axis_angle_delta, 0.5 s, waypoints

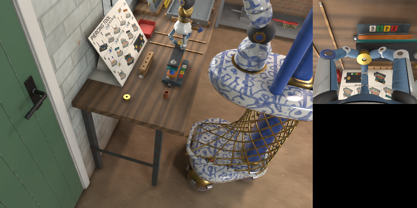R 406 -108 895, 1 1 -100, 50 87 1, 28, tips 0 -23 131, 18 11 131, -19 10 132. Base. Camera 231 1048 1745, 15 -64 -75, -96 -29 5

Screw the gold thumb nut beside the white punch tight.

position: -0.2 0.2 -0.1; rotation: 0.01 0.01 -1.00 63.0; gripper: 1.3; thumb: 0.0 0.7 -0.4; index: -0.9 -0.5 -0.6; middle: 1.0 -0.6 -0.7
base: 0.0 0.0 0.0
